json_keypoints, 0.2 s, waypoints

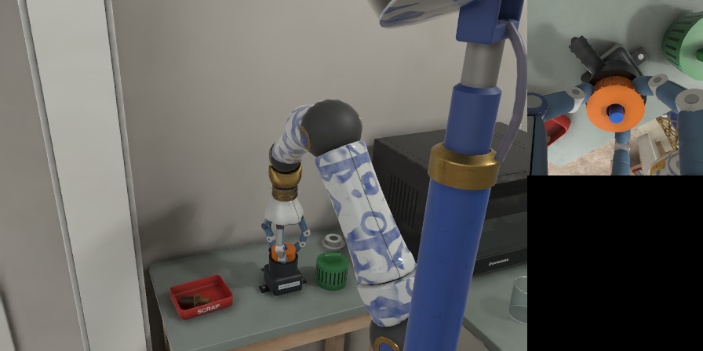R 504 -130 965, 0 -1 -100, -99 -10 0, 50, tips 0 -33 145, 32 9 146, -23 24 145. Base. Camera -265 539 1622, 72 -56 -41, -62 -79 0
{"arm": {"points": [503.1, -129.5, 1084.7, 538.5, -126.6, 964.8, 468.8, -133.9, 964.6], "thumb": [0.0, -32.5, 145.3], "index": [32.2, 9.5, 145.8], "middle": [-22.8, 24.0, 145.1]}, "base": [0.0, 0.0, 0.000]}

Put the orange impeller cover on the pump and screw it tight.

{"arm": {"points": [502.9, -129.1, 1085.6, 531.0, -127.1, 965.7, 475.8, -132.6, 965.5], "thumb": [0.0, -16.0, 139.3], "index": [5.1, 5.0, 134.8], "middle": [-5.9, 3.0, 134.7]}, "base": [-0.1, 0.0, 0.000]}
